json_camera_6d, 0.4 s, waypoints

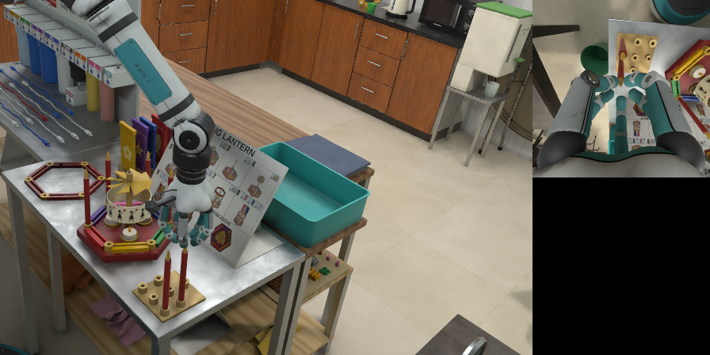R -173 128 1140, -14 86 50, 8 -49 87, 24, tips 0 -19 146, 19 -6 146, 12 16 146, -12 16 147, -19 -6 146. Base. Camera 1715, 14 -85 -50
{"arm": {"position": [-0.173, 0.128, 1.140], "rotation": [-0.987, -0.162, 0.004, 0.084, -0.491, 0.867], "gripper": 0.024, "thumb": [0.000, -0.019, 0.146], "index": [0.019, -0.006, 0.146], "middle": [0.012, 0.016, 0.146], "ring": [-0.012, 0.016, 0.147], "little": [-0.019, -0.006, 0.146]}, "base": [0.000, 0.000, 0.000]}

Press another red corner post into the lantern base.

{"arm": {"position": [-0.178, 0.155, 1.156], "rotation": [-0.986, -0.166, 0.009, 0.090, -0.492, 0.866], "gripper": 0.023, "thumb": [0.000, -0.019, 0.146], "index": [0.018, -0.005, 0.146], "middle": [0.011, 0.015, 0.146], "ring": [-0.011, 0.015, 0.147], "little": [-0.019, -0.006, 0.146]}, "base": [0.000, 0.000, 0.000]}
